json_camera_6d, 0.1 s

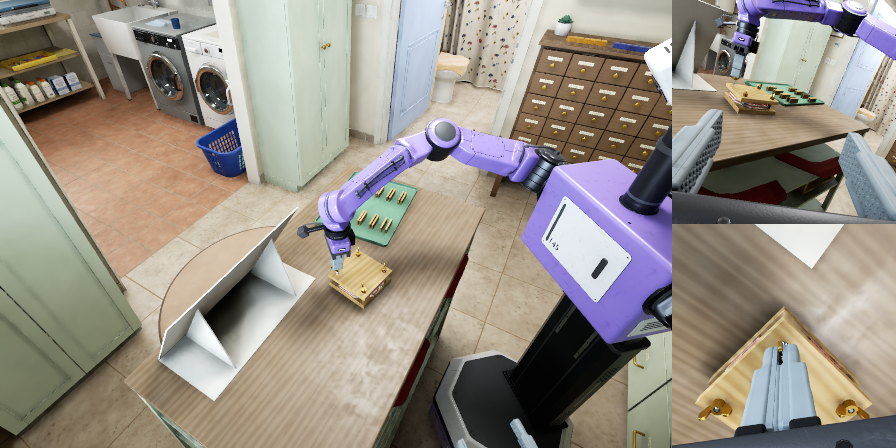R 3 113 1027, 0 74 67, -25 -65 72, 2. L 269 373 637, -27 -69 67, 96 -28 10, 94. Base. Camera 868, -1 -74 -67
{"right": {"position": [0.003, 0.113, 1.027], "rotation": [-0.967, 0.172, -0.187, -0.254, -0.648, 0.718], "gripper": 0.002}, "left": {"position": [0.269, 0.373, 0.637], "rotation": [-0.114, -0.668, -0.735, 0.955, -0.277, 0.104], "gripper": 0.094}, "base": [0.000, 0.000, 0.000]}

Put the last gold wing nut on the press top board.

{"right": {"position": [0.004, 0.116, 1.030], "rotation": [-0.967, 0.172, -0.187, -0.254, -0.647, 0.719], "gripper": 0.000}, "left": {"position": [0.269, 0.373, 0.637], "rotation": [-0.114, -0.668, -0.735, 0.955, -0.277, 0.104], "gripper": 0.094}, "base": [0.000, 0.000, 0.000]}
